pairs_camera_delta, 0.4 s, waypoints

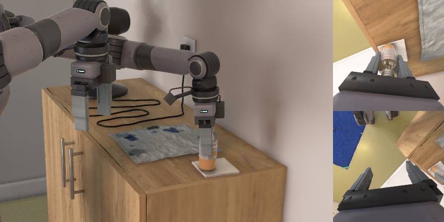R -151 12 1146, -2 95 31, 32 -29 90, 94. L 104 89 1398, 7 95 30, 15 -31 94, 44. Camera 584, 2 -95 -31

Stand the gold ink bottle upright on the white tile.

R: position x=+0 y=+0 z=+0 | L: position x=+0 y=-1 z=+0 grip=+31
